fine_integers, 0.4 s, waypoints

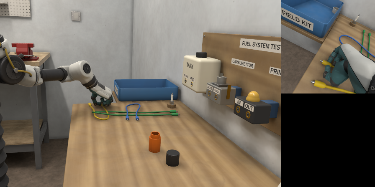R 532 -275 -3, 20 23 -95, 66 -75 -4, 0, tips 18 35 105, 18 57 107, 6 43 69, -10 40 61, -21 40 55. Base. Camera -430 -954 368, 87 43 -25, 45 -89 3
53196,-27463,-279,-27758,-10438,-4079,0,1782,3529,10535,1847,5716,10713,617,4317,6924,-982,4000,6143,-2097,3992,5511,0,0,0

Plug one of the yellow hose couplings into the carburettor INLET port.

55887,-28337,5721,-28417,-7344,-3988,36,1855,4036,10259,2001,4998,10370,620,4318,6437,-975,4086,5686,-2105,4089,5264,7,-16,0
